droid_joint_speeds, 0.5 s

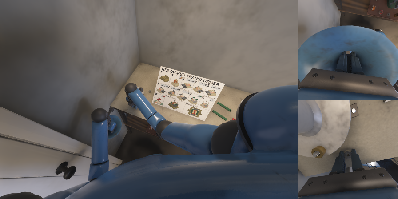R joints -21 23 77 0 -100 -114, 544 -42 25, 0 0 -100, -71 -71 0, 22. L joints -12 -3 116 0 -113 151, 400 146 53, 0 0 -100, -65 -76 0, 13. Torso joints 706. Base. Head -17 57. Camera 97 -20 798, 52 -16 -84, -30 -96 0

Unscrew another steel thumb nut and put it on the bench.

[0.00, 0.00, -0.04, 0.00, 0.04, 0.00, 0.62, 0.00, 0.00, 0.00, 0.00, 0.00, 0.00, 0.81, 0.000, 0.000, 0.000, 0.000, 0.00, 0.00]
